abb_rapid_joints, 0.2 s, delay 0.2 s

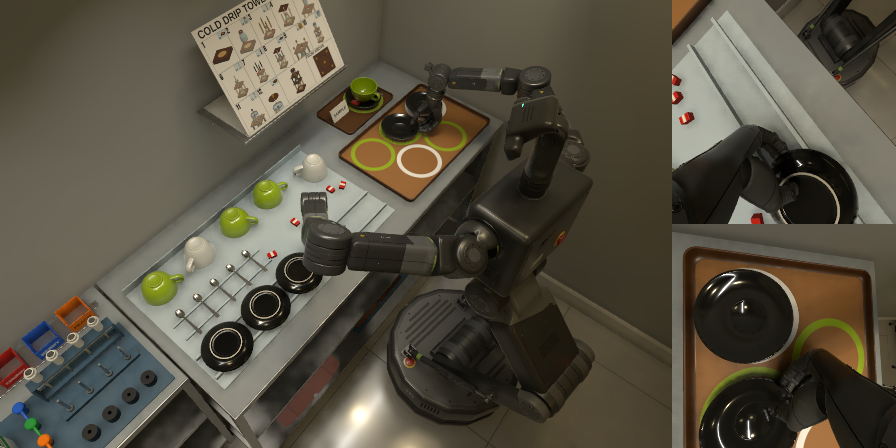R joints 95 44 -104 70 -83 74 -34, 596 -301 30, 34 55 -76, -40 -65 -65, 18, tips 14 30 124, 19 64 126, 4 63 125, -13 62 122, -28 60 109. L joints -52 127 30 105 101 -57 -43, 407 383 34, -9 63 -77, -11 76 64, 32, tips 14 -23 124, 23 -71 125, 6 -69 124, -10 -41 57, -22 -41 52. Torso joints 244. Base. Camera -205 837 1284, 43 -39 -81, -67 -74 0
T_ROB_R: MoveAbsJ [94.8,44.4,-104.1,70.0,-83.2,73.8,-33.9], vmax, fine, tool0;
T_ROB_R: g_MoveTo 18.5;
T_ROB_R: Set_thumb [14.4,30.4,124.1];
T_ROB_R: Set_index [18.8,64.4,125.6];
T_ROB_R: Set_middle [4.0,63.3,125.5];
T_ROB_R: Set_ring [-13.2,62.2,121.7];
T_ROB_R: Set_little [-28.1,60.3,109.2];
T_ROB_L: MoveAbsJ [-51.5,126.7,30.1,105.1,101.0,-57.1,-43.1], vmax, fine, tool0;
T_ROB_L: g_MoveTo 32.0;
T_ROB_L: Set_thumb [14.3,-22.6,124.0];
T_ROB_L: Set_index [23.4,-70.5,124.8];
T_ROB_L: Set_middle [6.4,-68.6,124.3];
T_ROB_L: Set_ring [-9.9,-41.4,57.4];
T_ROB_L: Set_little [-21.6,-40.6,51.9];
Set_torso [243.9];
Set_base [0.0,0.0,0.0];

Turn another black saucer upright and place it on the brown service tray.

T_ROB_R: MoveAbsJ [97.3,50.6,-102.8,75.5,-82.5,75.2,-34.7], vmax, fine, tool0;
T_ROB_R: g_MoveTo 22.6;
T_ROB_R: Set_thumb [14.9,27.2,124.6];
T_ROB_R: Set_index [20.9,66.7,125.8];
T_ROB_R: Set_middle [3.9,66.8,126.0];
T_ROB_R: Set_ring [-12.5,67.0,121.7];
T_ROB_R: Set_little [-27.6,69.0,109.2];
T_ROB_L: MoveAbsJ [-51.8,126.1,30.1,104.9,101.3,-56.8,-44.0], vmax, fine, tool0;
T_ROB_L: g_MoveTo 16.9;
T_ROB_L: Set_thumb [17.3,-49.5,116.2];
T_ROB_L: Set_index [22.0,-57.6,121.5];
T_ROB_L: Set_middle [5.7,-59.9,120.9];
T_ROB_L: Set_ring [-9.9,-42.0,56.9];
T_ROB_L: Set_little [-21.5,-41.4,51.0];
Set_base [-0.1,0.0,0.0];
